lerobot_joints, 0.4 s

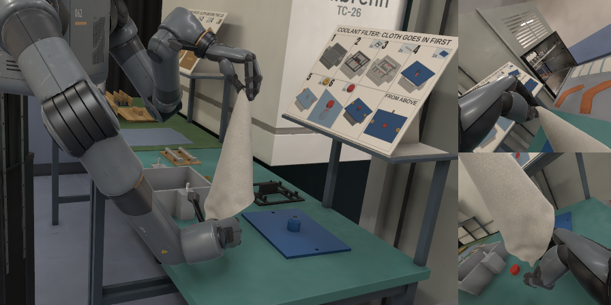R joints 48 47 -104 81 24 36 99, 439 -14 874, -50 75 -43, 83 56 -1, 39, tips 17 17 124, 26 73 125, 6 72 125, -15 74 121. L joints 27 24 -48 137 -13 -96 52, 490 26 1194, 43 -5 -90, -90 10 -43, 0, tips 14 -43 123, 24 -50 125, 6 -50 126, -13 -48 121. Torso joints 785. Base. Camera 558 -1060 1366, -9 96 -28, 99 12 10
{"right_j1.pos": 47.6, "right_j2.pos": 47.2, "right_j3.pos": -103.5, "right_j4.pos": 80.9, "right_j5.pos": 23.9, "right_j6.pos": 36.0, "right_j7.pos": 98.7, "right_grip.pos": 40, "right_thumb_x.pos": 16.8, "right_thumb_y.pos": 17.4, "right_thumb_z.pos": 123.7, "right_index_x.pos": 25.9, "right_index_y.pos": 73.4, "right_index_z.pos": 124.8, "right_middle_x.pos": 5.6, "right_middle_y.pos": 72.1, "right_middle_z.pos": 124.8, "right_ring_x.pos": -15.0, "right_ring_y.pos": 73.7, "right_ring_z.pos": 121.2, "left_j1.pos": 27.0, "left_j2.pos": 23.8, "left_j3.pos": -47.6, "left_j4.pos": 136.8, "left_j5.pos": -13.3, "left_j6.pos": -95.8, "left_j7.pos": 51.8, "left_grip.pos": 0, "left_thumb_x.pos": 13.9, "left_thumb_y.pos": -43.3, "left_thumb_z.pos": 123.3, "left_index_x.pos": 23.7, "left_index_y.pos": -49.9, "left_index_z.pos": 124.8, "left_middle_x.pos": 5.6, "left_middle_y.pos": -50.2, "left_middle_z.pos": 125.6, "left_ring_x.pos": -12.6, "left_ring_y.pos": -47.7, "left_ring_z.pos": 121.3, "t1.pos": 785.2, "forward.pos": 0.0, "left.pos": 0.0, "turn_left.pos": 0.0}

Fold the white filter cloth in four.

{"right_j1.pos": 47.7, "right_j2.pos": 47.2, "right_j3.pos": -103.5, "right_j4.pos": 80.9, "right_j5.pos": 23.9, "right_j6.pos": 36.0, "right_j7.pos": 98.7, "right_grip.pos": 24, "right_thumb_x.pos": 16.8, "right_thumb_y.pos": 24.7, "right_thumb_z.pos": 123.7, "right_index_x.pos": 24.6, "right_index_y.pos": 63.5, "right_index_z.pos": 124.9, "right_middle_x.pos": 5.6, "right_middle_y.pos": 62.2, "right_middle_z.pos": 124.9, "right_ring_x.pos": -13.6, "right_ring_y.pos": 63.8, "right_ring_z.pos": 121.3, "left_j1.pos": 27.0, "left_j2.pos": 23.8, "left_j3.pos": -47.6, "left_j4.pos": 136.8, "left_j5.pos": -13.3, "left_j6.pos": -95.9, "left_j7.pos": 51.8, "left_grip.pos": 1, "left_thumb_x.pos": 22.5, "left_thumb_y.pos": -78.0, "left_thumb_z.pos": 105.0, "left_index_x.pos": 21.8, "left_index_y.pos": -27.4, "left_index_z.pos": 113.8, "left_middle_x.pos": 5.6, "left_middle_y.pos": -37.3, "left_middle_z.pos": 118.4, "left_ring_x.pos": -12.2, "left_ring_y.pos": -47.8, "left_ring_z.pos": 121.3, "t1.pos": 785.2, "forward.pos": 0.2, "left.pos": 0.0, "turn_left.pos": 0.0}
